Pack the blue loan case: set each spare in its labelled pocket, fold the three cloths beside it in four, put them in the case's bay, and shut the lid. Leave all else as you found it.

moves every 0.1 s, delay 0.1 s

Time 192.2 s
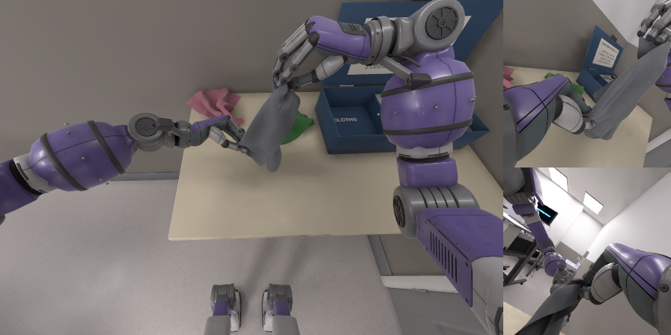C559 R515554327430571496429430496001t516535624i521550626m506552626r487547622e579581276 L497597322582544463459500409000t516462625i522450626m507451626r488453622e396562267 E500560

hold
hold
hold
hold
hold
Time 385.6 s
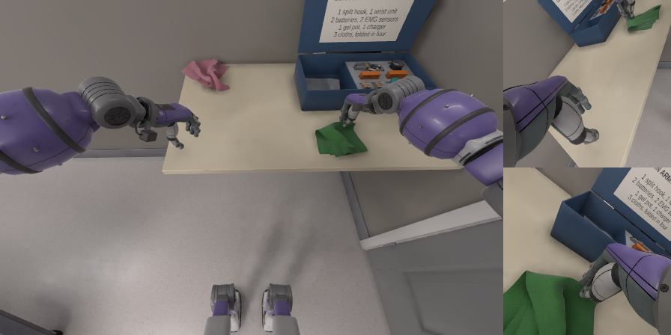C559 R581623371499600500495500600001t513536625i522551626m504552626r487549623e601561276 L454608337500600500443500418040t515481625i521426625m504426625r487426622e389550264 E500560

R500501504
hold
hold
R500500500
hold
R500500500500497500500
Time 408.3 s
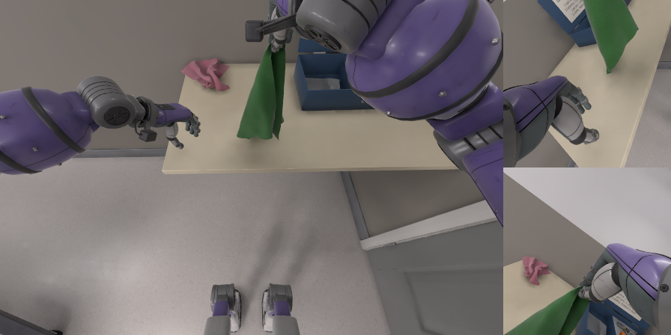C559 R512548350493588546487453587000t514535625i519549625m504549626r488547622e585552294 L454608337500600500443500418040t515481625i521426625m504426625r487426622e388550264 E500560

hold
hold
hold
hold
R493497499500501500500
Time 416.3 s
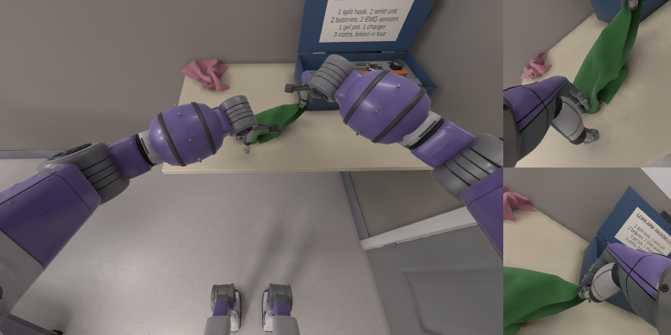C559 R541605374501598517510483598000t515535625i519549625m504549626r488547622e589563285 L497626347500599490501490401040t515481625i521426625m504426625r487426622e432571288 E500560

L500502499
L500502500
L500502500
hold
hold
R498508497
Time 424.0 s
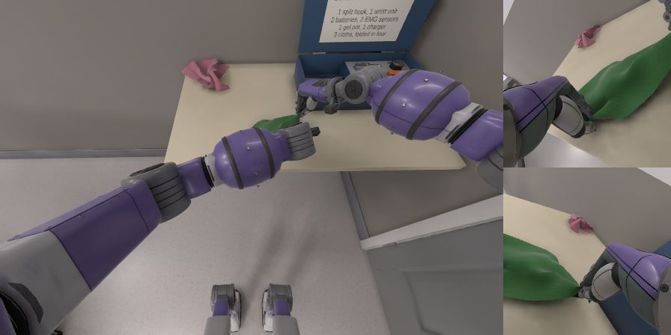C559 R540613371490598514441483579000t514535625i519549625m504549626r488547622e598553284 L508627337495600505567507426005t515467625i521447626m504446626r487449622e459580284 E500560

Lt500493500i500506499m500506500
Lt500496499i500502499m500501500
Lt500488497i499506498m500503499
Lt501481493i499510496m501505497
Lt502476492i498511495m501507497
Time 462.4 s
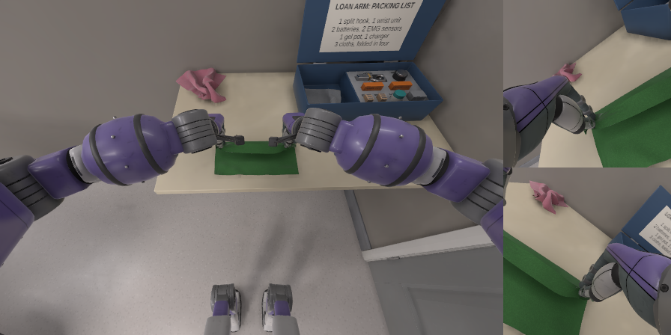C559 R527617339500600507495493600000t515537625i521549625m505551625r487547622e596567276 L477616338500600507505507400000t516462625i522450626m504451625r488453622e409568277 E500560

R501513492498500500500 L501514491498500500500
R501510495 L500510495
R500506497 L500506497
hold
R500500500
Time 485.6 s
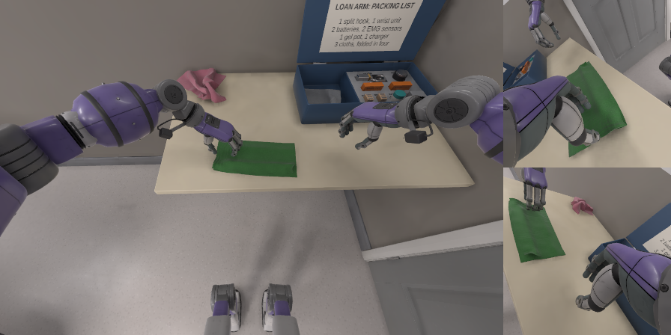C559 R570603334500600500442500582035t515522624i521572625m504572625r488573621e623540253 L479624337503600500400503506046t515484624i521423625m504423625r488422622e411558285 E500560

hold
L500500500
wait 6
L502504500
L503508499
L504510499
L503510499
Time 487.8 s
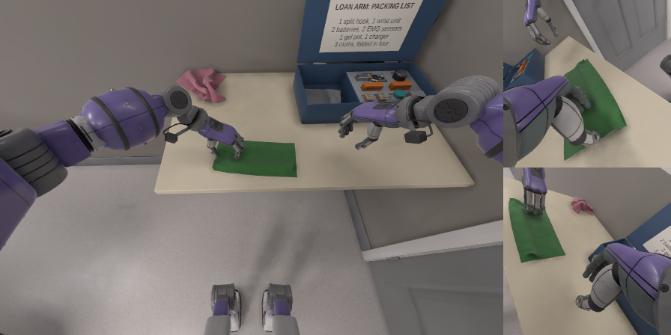C559 R570603334500600500442500582035t515522624i521572625m504572625r488573621e623540253 L480628337503600500400503506046t515484624i521423626m504423625r488422622e413560286 E500560

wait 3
Lt500495500i500505500m500505500r500505500
hold
L501503500i500506500m500505500r500505500
Lt500496500i500506500m500505500r500505500
Lt500496500i500506500m500505500r500505500
Lt500496500i500506500m500505500r500505500
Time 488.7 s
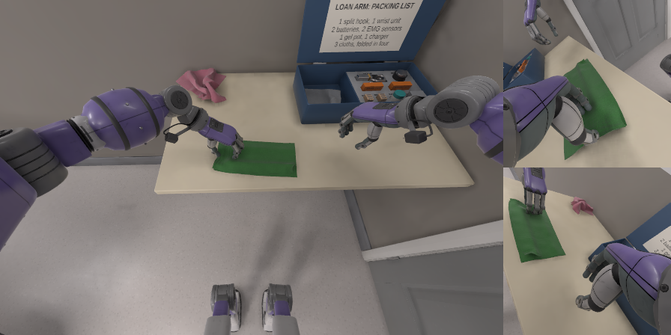C559 R570603334500600500442500582035t515522624i521572625m504572625r488573621e623540253 L481628337503600500400503506036t515481624i521430626m504430625r488429622e413560286 E500560

L500504499t500496500i500506500m500505500r500505500
Lt500495500i500506500m500505500r500505500
Li500506500m500505500r500505500
L500503499t501495500i500507499m500505500r500505500
Lt501495500i500507499m500505500r500505500
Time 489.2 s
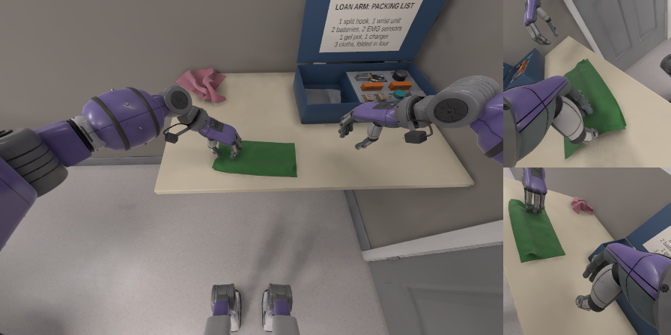C559 R570603334500600500442500582035t515522624i521572625m504572625r488573621e623540253 L481628337503600500400503506025t514478624i521438626m504437625r488437622e413560286 E500560

Lt501494500i500506500m500505500r500505500
L500504499t501494500i500504500m500505500r500505500
Lt501494500i500505500m500505500r500505500
Lt501494500i500506500m500505500r500505500
Lt501493500i500506500m500505500r500505500
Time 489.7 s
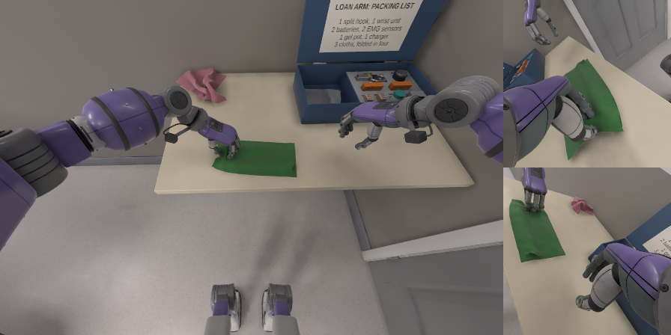C559 R570603334500600500442500582035t515522624i521572625m504572625r488573621e623540253 L481628337503600500400503506012t514473625i521447626m504445625r488444622e413560286 E500560

Lt501493500i500506499m500505500r500506500
Lt501493500m500506500r500506500
L500503499t501492500m500505500
Lt501496499i499500500m500501499
L500504500t502489497i499504499m501504498
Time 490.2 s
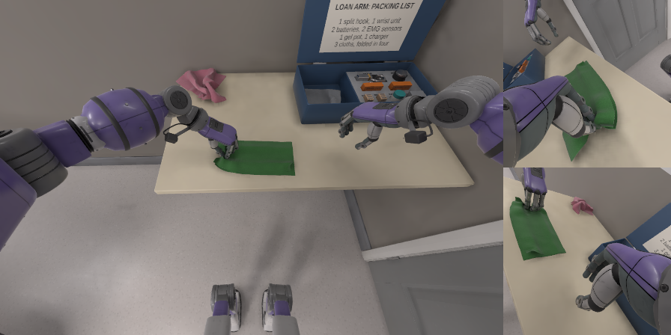C559 R570603334500600500442500582035t515522624i521572625m504572625r488573621e623540253 L481627337503600500400503506001t514467626i521453625m504451626r488452622e413560286 E500560

Lt502482494i499508497m501506497
Lt503478493i499511496m501508497
hold
hold
hold
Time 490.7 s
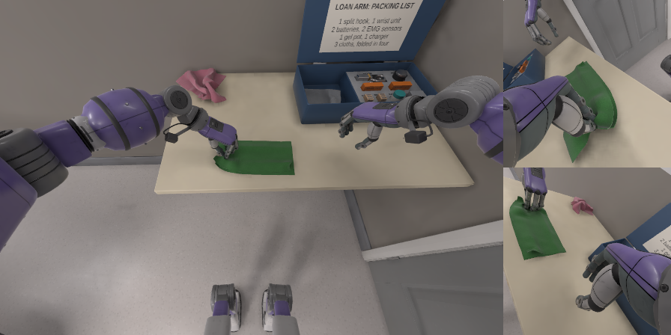C559 R570603334500600500442500582035t515522624i521572625m504572625r488573621e623540253 L481627337503600500400503506000t514466625i523454624m504451626r488452622e413560286 E500560

L499504499
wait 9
L499505499
hold
L499504499
hold
hold
hold
L502498500
L504495499499499501500
L507490499500498502500
L509486499500498502500
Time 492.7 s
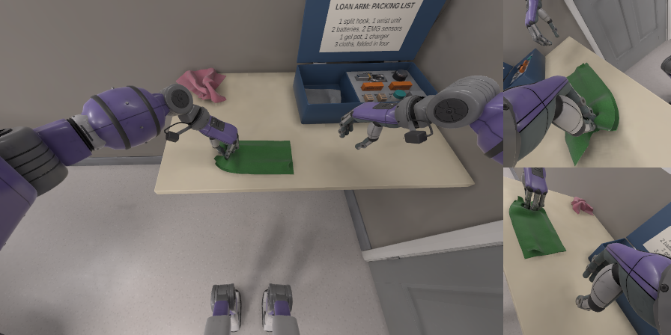C559 R570603334500600500442500582035t515522624i521572625m504572625r488573621e623540253 L482625337502600500400502505000t514465625i523454624m504453626r488452622e413559286 E500560

L512483500500498503500
L514482500500498503500
L516482500500499503500
L515483499499500504500
L517484499500500504500
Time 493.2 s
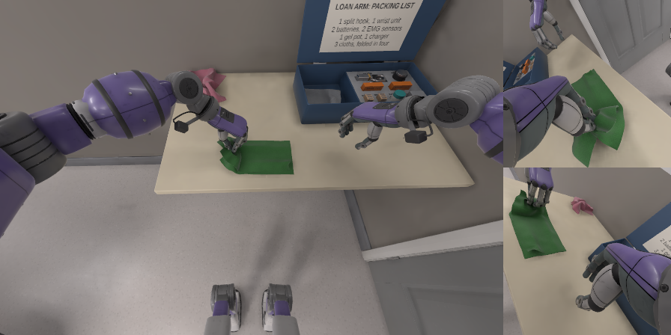C559 R570603334500600500442500582035t515522624i521572625m504572625r488573621e623540253 L489616337496600500400496503000t514465625i523454624m504453626r488452622e415555290 E500560

L519487500500500504500
L520490500500500504500
L521492499500500504500e516491512
L520494499500500504500
L520495499500500503500
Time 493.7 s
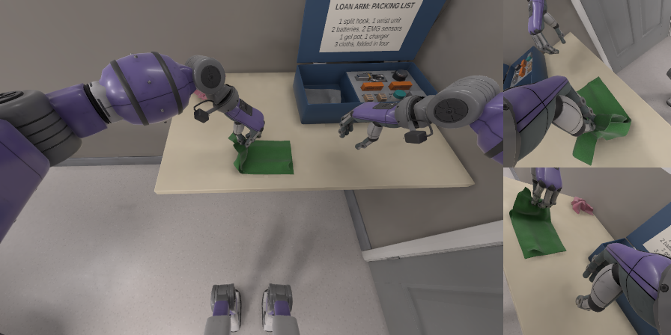C559 R570603334500600500442500582035t515522624i521572625m504572625r488573621e623540253 L500611336488599500401488503000t514465625i523454624m504453626r488452622e423550296 E500560

L516497499500500502500
L512499500500500502500
L507499500
hold
hold
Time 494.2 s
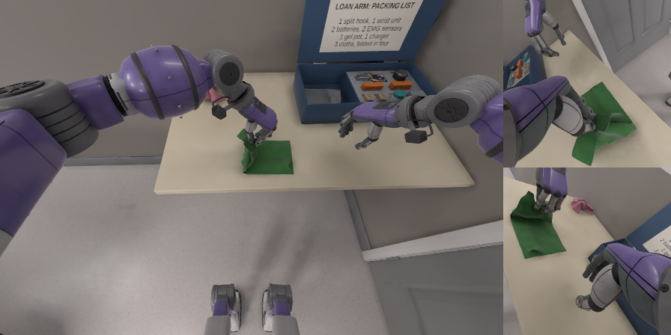C559 R570603334500600500442500582035t515522624i521572625m504572625r488573621e623540253 L505610336486599500401486502000t514465625i523454624m504453626r488452622e428550298 E500560

hold
hold
L496496500500500499500
L491490500500500497500
L485484500500500496500
L482481500500500495500
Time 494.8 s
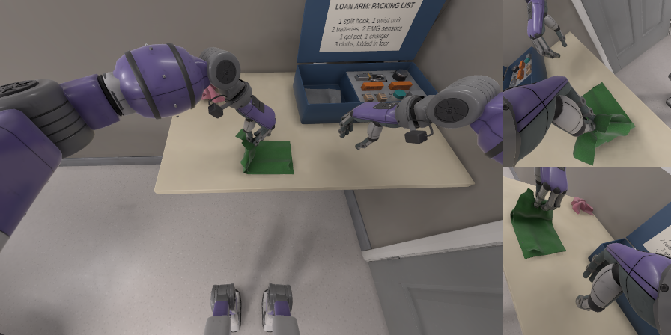C559 R570603334500600500442500582035t515522624i521572625m504572625r488573621e623540253 L502607336488599500401488502000t514465625i523454624m504453626r488452622e423549297 E500560

L479479500500500495500
L476479500500500494500
L474480500499500494500
L474483500499500495500e478493488
L473484500500500496500e478492488
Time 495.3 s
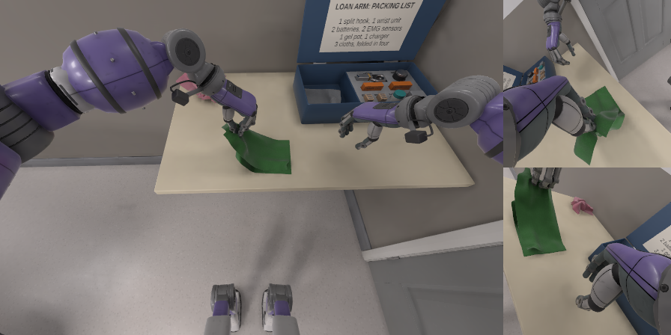C559 R570603334500600500442500582035t515522624i521572625m504572625r488573621e623540253 L491596336499600500400499502000t514465625i523454624m504453626r488452622e411546291 E500560

L473485500500499497500e479493487
L473487500499499497500e482495487
L472487500499499497500
L471488500500500497500
L470488500500500497500
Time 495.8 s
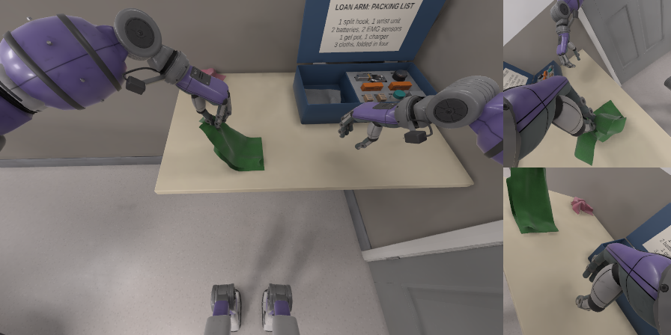C559 R570604334500600500442500582035t515522624i521572625m504572625r488573621e623540253 L476589336505600500400505501000t514465625i523454624m504453626r488452622e401543283 E500560

L470488500500499497500
L469490500499499498500
L468491500499499498500
L468492500500499497500
L470494500e488494487
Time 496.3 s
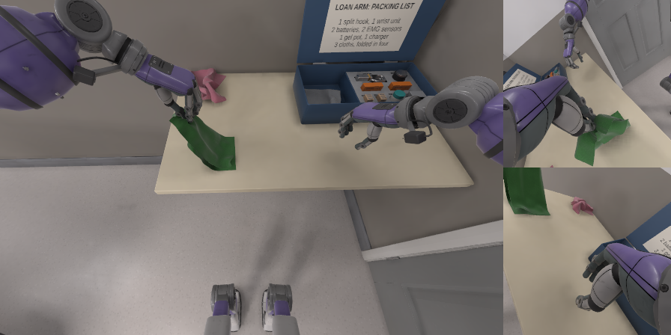C559 R570604334500600500442500582035t515522624i521572625m504572625r488573621e623540253 L460583336510599500401510500000t514465625i523454624m504453626r488452622e393542276 E500560

L471495500500500498500e490494489
L476497500500500498500e493496492
L483498500
L491499500
L497500500
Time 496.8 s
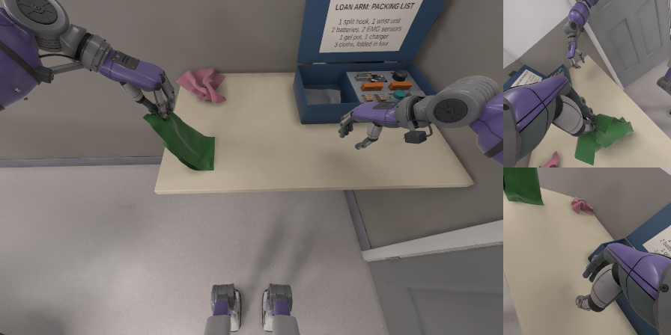C559 R570604334500600500442500582035t515522624i521572625m504572625r488573621e623540253 L448581336513599500401513499000t514465625i523454624m504453626r488452622e390540271 E500560

hold
hold
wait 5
L494500500
L488499500500500499500
L482498500
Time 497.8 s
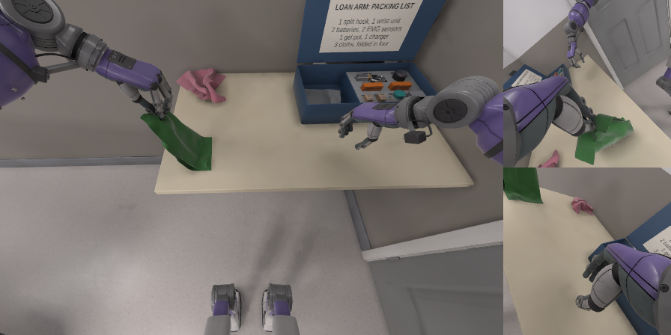C559 R570604334500600500442500582035t515522624i521572625m504572625r488573621e623540253 L446581336513599500401513500000t514465625i523454624m504453626r488452622e389540271 E500560

L477498500
L473497500
L471497500500500499500
L471498500
L472498500500500499500
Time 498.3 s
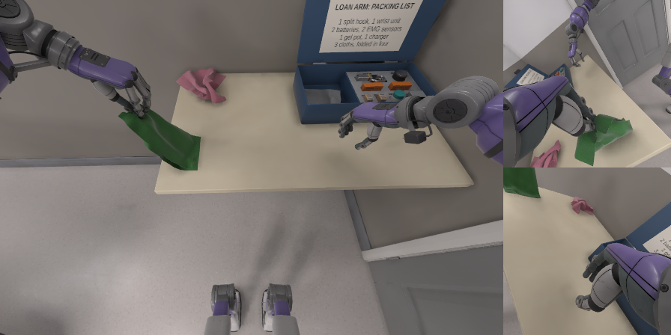C559 R570604334500600500442500582035t515522624i521572625m504572625r488573621e623540253 L432580335515599500401515500000t514465625i523454624m504453626r488452622e387539268 E500560

L471497500
L470497500
L473497500500500499500
L475497500e499495501
L481498500
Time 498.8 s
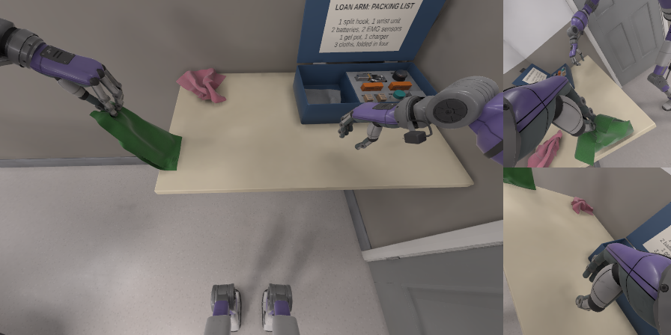C559 R570604334500600500442500582035t515522624i521572625m504572625r488573621e623540253 L418578335517599500401517499000t514465625i523454624m504453626r488452622e386537267 E500560

L485498500
L492499500
hold
hold
hold
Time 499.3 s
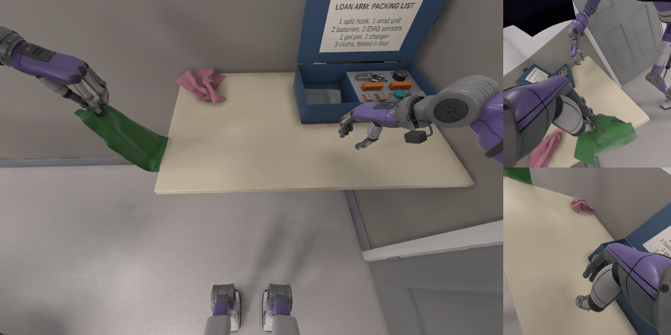C559 R570603334500600500442500582035t515522624i521572625m504572625r488573621e623540253 L412577335517599500401517499000t514465625i523454624m504453626r488452622e386537267 E500560

hold
hold
hold
hold
hold
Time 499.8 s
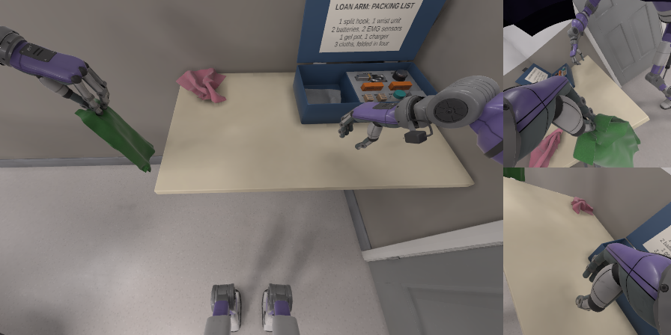C559 R570603334500600500442500582035t515522624i521572625m504572625r488573621e623540253 L412578335517599500401517499000t514465625i523454624m504453626r488452622e386537267 E500560

hold
hold
hold
hold
hold
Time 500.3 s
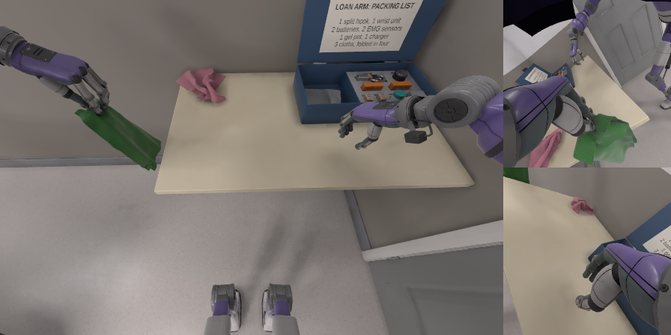C559 R570603334500600500442500582035t515522624i521572625m504572625r488573621e623540253 L412578335517599500401517499000t514465625i523454624m504453626r488452622e386537267 E500560

hold
hold
hold
hold
hold
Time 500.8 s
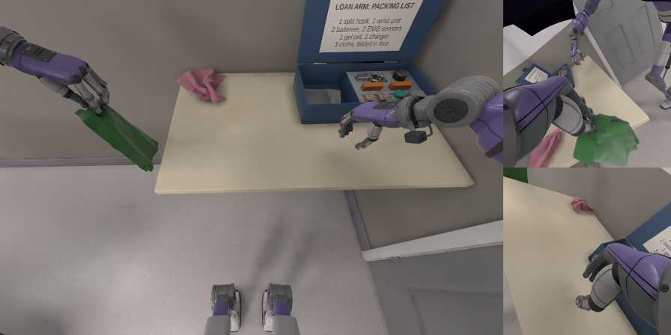C559 R570603334500600500442500582035t515522624i521572625m504572625r488573621e623540253 L412578335517599500401517499000t514465625i523454624m504453626r488452622e386537267 E500560

hold
hold
hold
hold
hold
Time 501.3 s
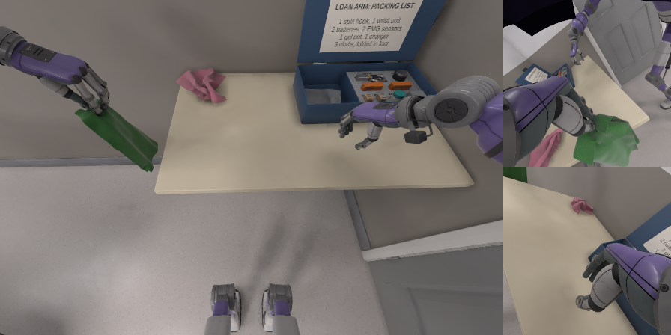C559 R570603334500600500442500582035t515522624i521572625m504572625r488573621e623540253 L412578335517599500401517499000t514465625i523454624m504453626r488452622e386537267 E500560

hold
hold
hold
L500507500
L500514500500500501500
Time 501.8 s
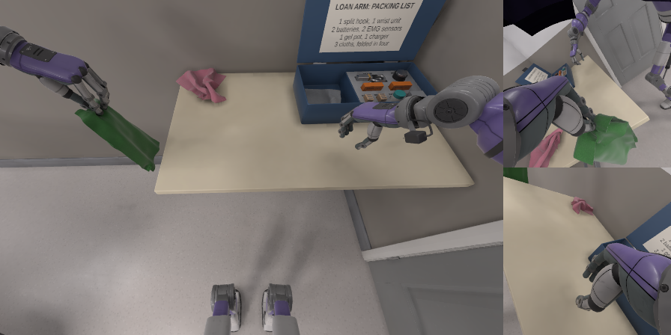C559 R570603334500600500442500582035t515522624i521572625m504572625r488573621e623540253 L412578335517599500401517499000t514465625i523454624m504453626r488452622e386537267 E500560

L501522500500500502500
L501526500500500503500
L502529500500500503500
L502529500500500503500
L504529500500500503500
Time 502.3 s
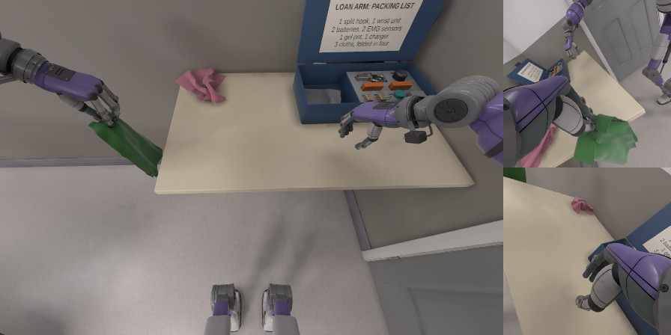C559 R570603334500600500442500582035t515522624i521572625m504572625r488573621e623540253 L413591335513599500401513499000t514465625i523454624m504453626r488452622e387541267 E500560

L506528500e502505501
L513526500500500501500e503507502
L520525500e504510501
L525520500
L526512500
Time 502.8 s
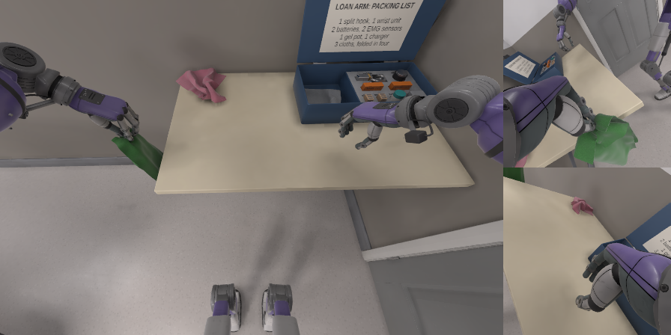C559 R570603334500600500442500582035t515522624i521572625m504572625r488573621e623540253 L419605335510599499401510499000t514465625i523454624m504453626r488452622e389546268 E500560

L527506500
L526502500
L526500500
L526500500
L527500500
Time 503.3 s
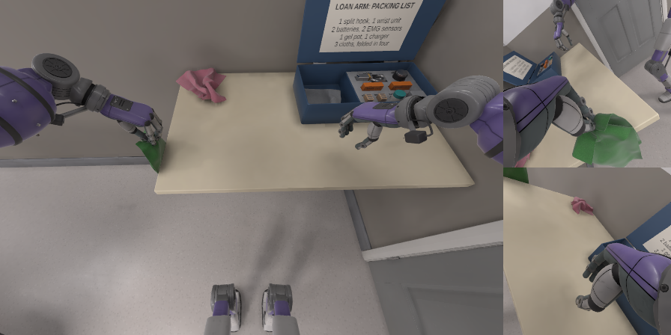C559 R570603334500600500442500582035t515522624i521572625m504572625r488573621e623540253 L433607335510600500400510499000t514465625i523454624m504453626r488452622e391548269 E500560

L528500500e504500505
L528500500
L529500500
L530501500
L530501500
